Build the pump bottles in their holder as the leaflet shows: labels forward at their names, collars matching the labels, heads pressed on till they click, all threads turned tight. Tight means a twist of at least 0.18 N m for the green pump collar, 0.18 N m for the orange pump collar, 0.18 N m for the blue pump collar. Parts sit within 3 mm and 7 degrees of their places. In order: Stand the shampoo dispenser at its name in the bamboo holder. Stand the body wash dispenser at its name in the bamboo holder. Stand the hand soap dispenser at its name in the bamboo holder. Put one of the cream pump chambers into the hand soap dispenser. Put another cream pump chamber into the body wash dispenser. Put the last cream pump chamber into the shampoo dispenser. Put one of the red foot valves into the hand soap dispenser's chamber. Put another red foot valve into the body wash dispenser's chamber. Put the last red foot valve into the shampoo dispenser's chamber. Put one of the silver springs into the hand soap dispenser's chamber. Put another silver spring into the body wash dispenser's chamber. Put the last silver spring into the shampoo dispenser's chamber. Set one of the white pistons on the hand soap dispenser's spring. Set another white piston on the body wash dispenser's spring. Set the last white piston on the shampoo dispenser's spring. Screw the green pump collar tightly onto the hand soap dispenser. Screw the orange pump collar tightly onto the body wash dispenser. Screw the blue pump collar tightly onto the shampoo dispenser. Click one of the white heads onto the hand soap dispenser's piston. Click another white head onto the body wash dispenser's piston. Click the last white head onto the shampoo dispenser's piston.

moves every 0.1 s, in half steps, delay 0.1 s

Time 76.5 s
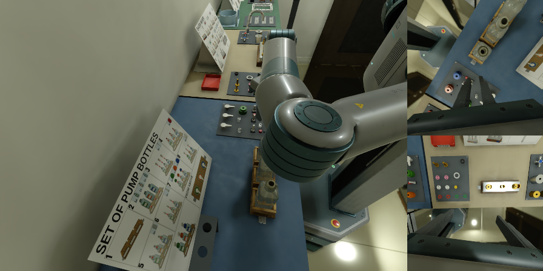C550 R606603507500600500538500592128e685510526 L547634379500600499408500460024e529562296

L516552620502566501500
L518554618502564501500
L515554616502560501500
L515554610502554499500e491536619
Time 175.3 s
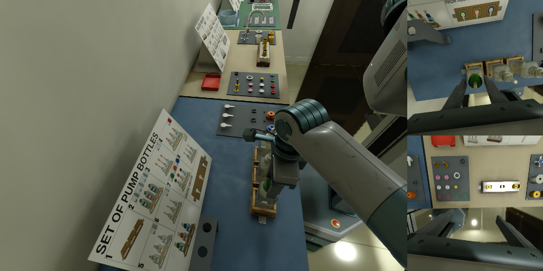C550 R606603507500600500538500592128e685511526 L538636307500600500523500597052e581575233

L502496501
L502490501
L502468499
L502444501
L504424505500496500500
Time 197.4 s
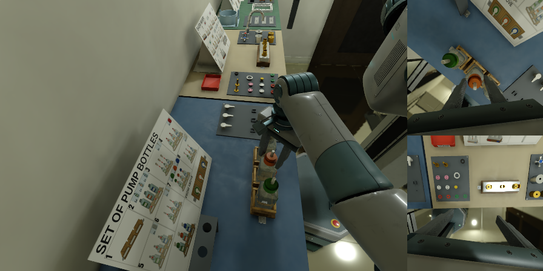C550 R606603507500600500538500592128e685511526 L543637329500600500425500566052e562576247

L502498499500372500500
L502498499500372500500
L502500499500372500500
L502500499500372500500
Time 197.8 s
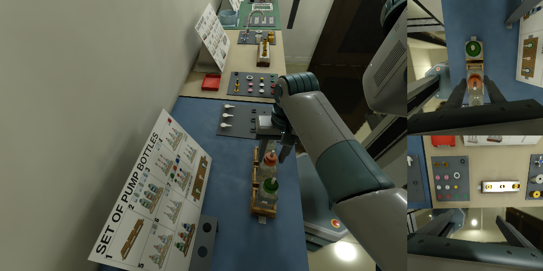C550 R606603507500600500538500592128e685511526 L543636329500600500400500503052e562576246

L502498499500372500500e499496498
L502498499501372502500
L502498499501372502500
L502498499500372500500
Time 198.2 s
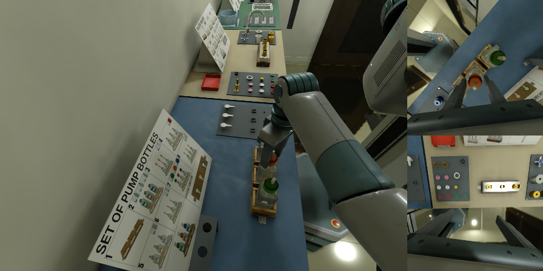C550 R606603507500600500538500592128e685511526 L543637329500600500434500424052e562575246

L502498499500372500500
L502498499500372500500
L502500501500372500500e496494501
L502498499500372500500
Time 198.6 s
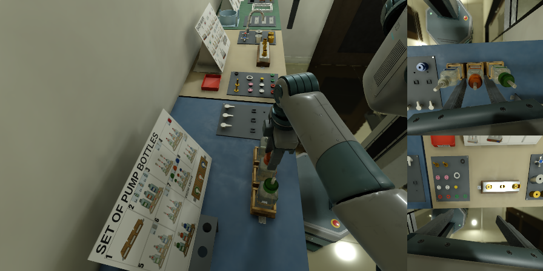C550 R606603507500600500538500592128e685511526 L543637329500600500507500400052e562576246

L502498499500372500500
L502498499500372500500
L502498499500380500500
L502498499498416501500
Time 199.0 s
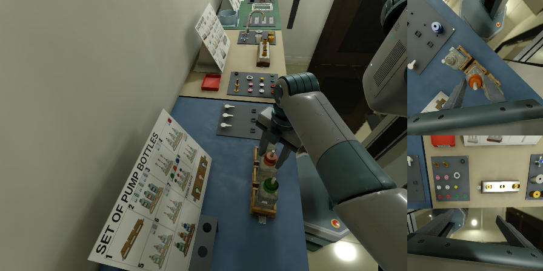C550 R606603507500600500538500592128e685511526 L543636329500600501575500434052e562575246

L502498499498456501500
hold
hold
hold
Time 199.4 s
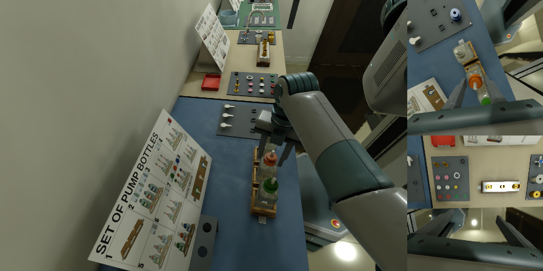C550 R606603507500600500538500592128e685511526 L543636329500600500586500450052e562575247

L502498499500502500460
L502498499500502500460
L502498499500500500460
hold
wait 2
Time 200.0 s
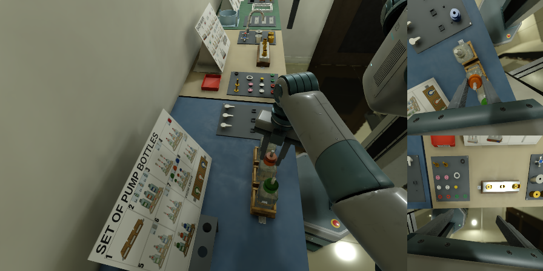C550 R606603507500600500538500592128e685511526 L543636329500600500586500449038e562575247

L502498499500508500500
L502498499500544500500
L502500499500586500500
L502500499500614500500e498496501
L502500499500624500500
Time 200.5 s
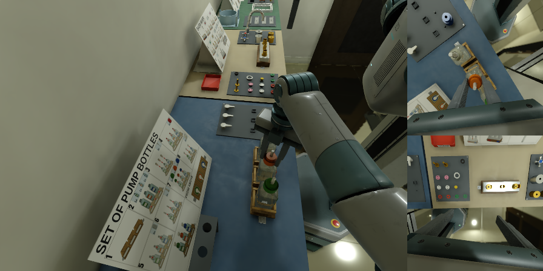C550 R606603507500600500538500592128e685511526 L543636329500600500566500425038e561576247

L502500499500628500500
L502500499500628500500
L502500499500628500500
L502500499500628500500
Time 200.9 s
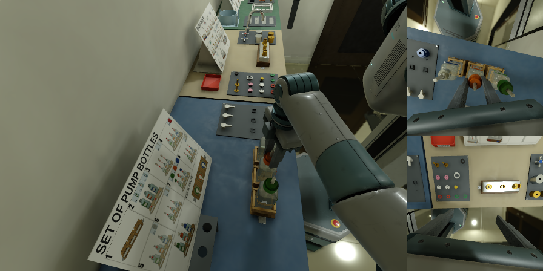C550 R606603507500600500538500592128e685511526 L543637329500600500504500400038e562575247

L502500499500628500500
L502500499500628500500e498496501
L502500499500628500500
L502500499500628500500
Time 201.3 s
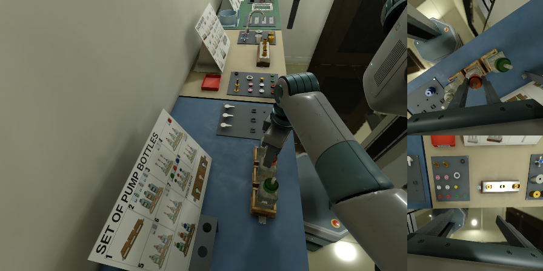C550 R606603507500600500538500592128e685511526 L543637329500600500432500427038e562576247

L502500499500628500500
L502500499500628500500
L502500499500628500500
L502500501500628500500e498496499
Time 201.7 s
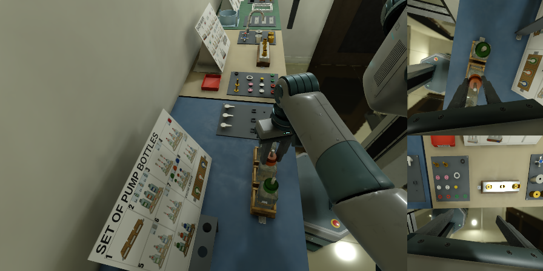C550 R606603507500600500538500592128e685511526 L543637329500600500400500496038e562576246

L502498501500630500500
L502498501500630500500
L500498500502628499500
L502498499502628499500
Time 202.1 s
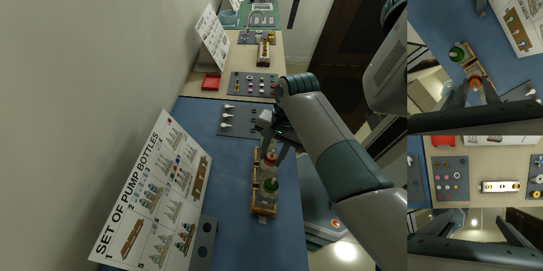C550 R606603507500600500538500592128e685511526 L543637329500600499427500568038e561576247

L502498499500632500500
L502498499500632500500
L501500502500632500500e496496501
L501500502500624500500
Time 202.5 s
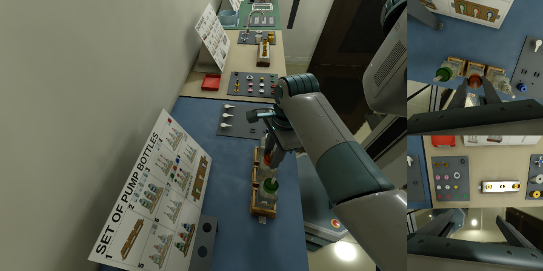C550 R606603507500600500538500592128e685511526 L543637329500600500495500600039e562576246

L501500502501588502500
L502498501501548502500
hold
hold
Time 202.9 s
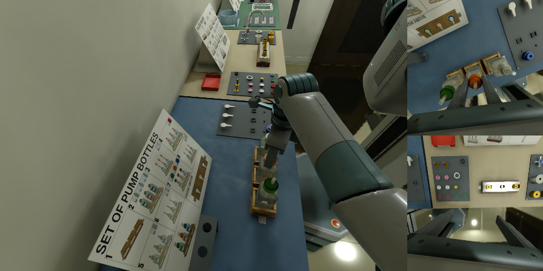C550 R606603507500600500538500592128e685511526 L543637329500600500549500587039e562576246

hold
L502498499500502500513
hold
hold
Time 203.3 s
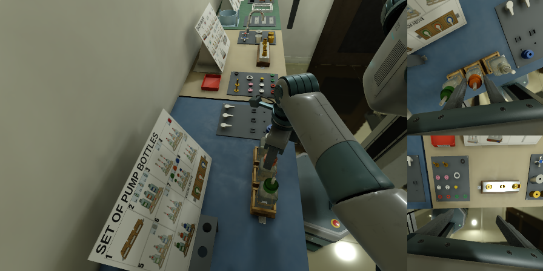C550 R606603507500600500538500592128e685511526 L543637329500600500550500586052e562576246

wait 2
L502496499
L502488499
L502466499
L502440501
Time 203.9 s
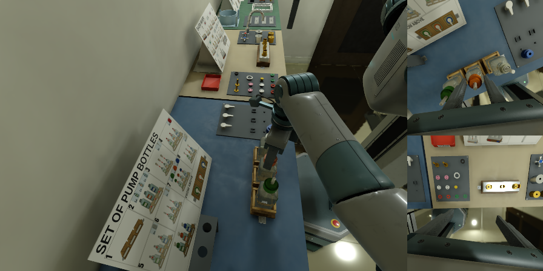C550 R606603507500600500538500592128e685511526 L543636329500600500551500586052e562576246

L505420509500494500500
L510414520500486500500
L520434546500474500500
L530458575500464500500e432480568
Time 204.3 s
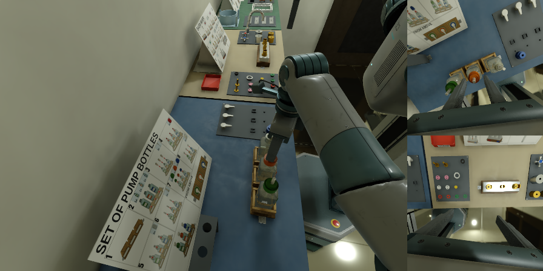C550 R606603507500600500538500592128e685511526 L544624330499600500548500588052e560572248

L540482601499452498500e414476598
L545494618499442498500
L548504623500434500500
L548516623500430500500
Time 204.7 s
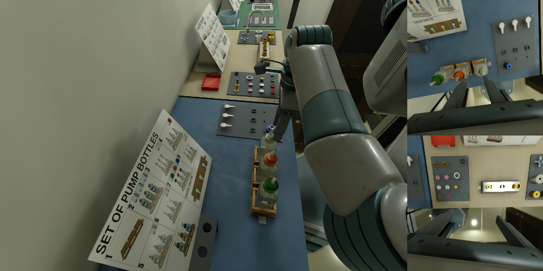C550 R606603507500600500538500592128e685511526 L549619346500600500523500597052e546568263

L546540616502428499500
L543564604502428499500e443522625
Re496502501 L539586593502430499500e455540609
L535598584502432501500
